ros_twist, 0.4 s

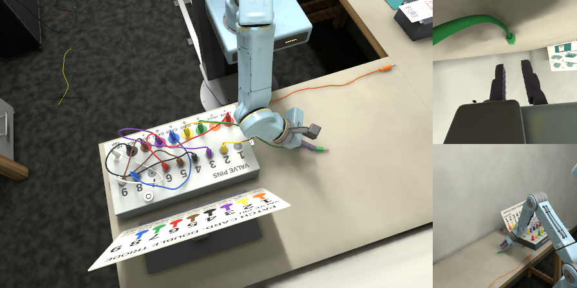R 627 -19 53, 39 73 -56, -88 47 1, 24. Camera 871 -313 780, -42 7 -91, 30 95 -7

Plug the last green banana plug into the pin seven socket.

twist: {linear: {x: 0.018, y: 0.042, z: -0.079}, angular: {x: 0.00, y: 0.00, z: 0.10}}
gripper: {position: 0.023}
